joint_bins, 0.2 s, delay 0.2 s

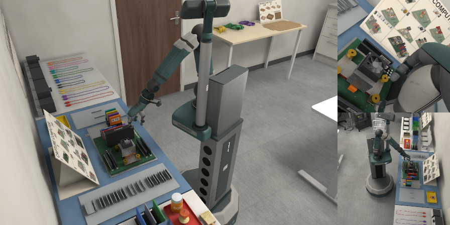R joints -70 1 136 6 0, 191 408 184, 0 0 -100, 34 94 0, 26, tips 15 18 125, 15 75 125, 7 43 74. Torso joints 602. Base. Camera -745 1118 1064, 57 -59 -57, -72 -70 -1

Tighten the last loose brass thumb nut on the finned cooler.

128 127 129 127 128 69 128 128 128 128 128 128 128 128 128 128 128 128 128
